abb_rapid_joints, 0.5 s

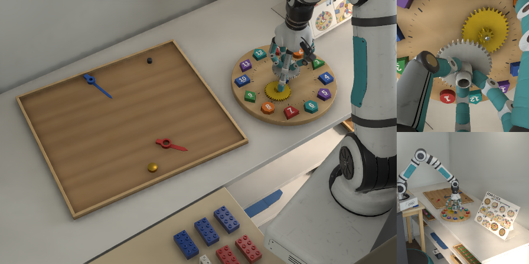R joints 40 29 110 2 41 -47, 451 -318 92, 2 1 -100, 99 10 2, 18, tips 0 -16 146, 90 -29 145, 11 14 146, -10 14 146, -89 -29 145. Torso joints 625. Base. Camera -101 772 1316, 38 -48 -79, -77 -64 2
MoveAbsJ [39.7,29.1,109.6,1.5,40.9,-46.6], vmax, fine, tool0;
g_MoveTo 18.3;
Set_thumb [0.0,-16.2,145.8];
Set_index [89.7,-29.3,144.6];
Set_middle [10.7,14.4,146.2];
Set_ring [-10.3,13.9,146.3];
Set_little [-89.4,-29.1,145.2];
Set_torso [625.1];
Set_base [0.0,0.0,0.0];

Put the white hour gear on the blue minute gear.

MoveAbsJ [39.5,29.0,110.0,1.5,40.5,-46.4], vmax, fine, tool0;
g_MoveTo 3.5;
Set_thumb [0.0,-7.2,141.8];
Set_index [89.2,-29.3,145.1];
Set_middle [4.3,6.6,141.5];
Set_ring [-3.9,6.9,141.6];
Set_little [-89.0,-29.1,145.3];
Set_base [0.1,0.0,0.0];
